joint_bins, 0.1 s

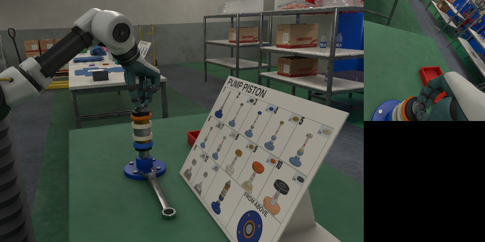R joints 18 28 108 49 -90 -23, 485 -293 1003, -1 0 -100, 79 61 -1, 10, tips 12 35 124, 24 62 125, 6 59 124, -10 40 62, -21 40 56. Torso joints 444. Base. Camera 241 -1144 1209, 38 88 -29, 91 -40 -4

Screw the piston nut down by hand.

126 112 132 91 125 154 0 129 126 130 129 130 129 128 130 129 128 128 127 128 128 127 128 128 128 128
